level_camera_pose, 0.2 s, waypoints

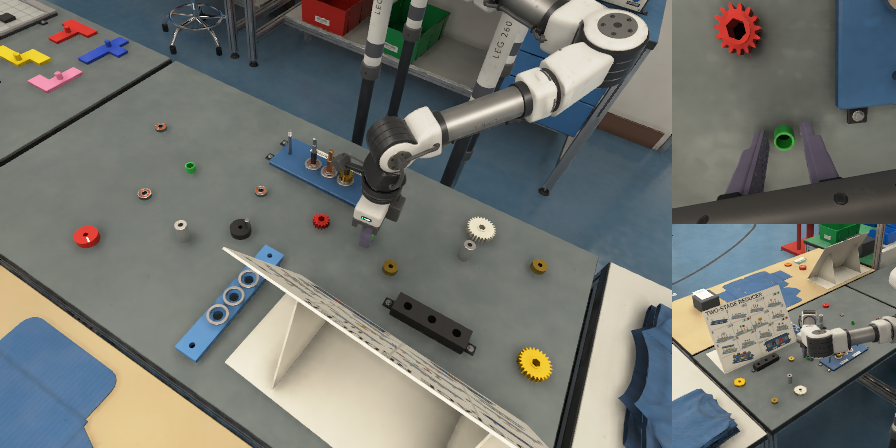R 119 647 486, -1 100 0, 41 0 91, 32. Base. Camera 662, 7 79 61, 100 -9 0
R530662371499600500541500591032 B500500500

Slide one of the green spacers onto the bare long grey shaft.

R530662371499600500541500591000
